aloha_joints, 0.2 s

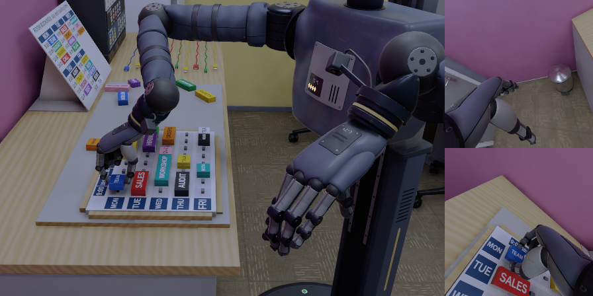R joints 88 44 -106 116 -136 84 -73, 523 -195 60, 0 0 -100, 89 -46 0, 15, tips 16 26 124, 16 68 125, 6 45 63, -10 43 56, -22 42 51. L joints 77 86 -52 126 81 -82 39, 440 360 276, 0 0 -100, -100 0 0, 96, tips 15 12 123, 21 -106 124, 4 -106 125, -13 -107 122, -28 -104 102. Torso joints 654. Base. Camera 790 743 638, -44 -77 -46, -88 48 3
[1.336, 1.508, -0.899, 2.199, 1.410, -1.433, 0.685, 1.00, 0.015, 0.012, 0.123, 0.021, -0.106, 0.124, 0.004, -0.106, 0.125, -0.013, -0.107, 0.122, -0.028, -0.104, 0.102, 1.529, 0.772, -1.847, 2.028, -2.370, 1.474, -1.267, 0.16, 0.016, 0.026, 0.124, 0.016, 0.068, 0.125, 0.006, 0.045, 0.063, -0.010, 0.043, 0.056, -0.022, 0.042, 0.051, 0.654, 0.000, 0.000, 0.000]

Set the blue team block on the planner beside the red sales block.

[1.336, 1.509, -0.900, 2.199, 1.409, -1.432, 0.685, 1.00, 0.015, 0.012, 0.123, 0.021, -0.106, 0.124, 0.004, -0.106, 0.125, -0.013, -0.107, 0.122, -0.028, -0.104, 0.102, 1.504, 0.765, -1.855, 2.015, -2.395, 1.463, -1.255, 0.01, 0.016, 0.038, 0.121, 0.017, 0.055, 0.122, 0.006, 0.045, 0.063, -0.010, 0.043, 0.056, -0.022, 0.042, 0.050, 0.654, 0.000, 0.000, 0.000]
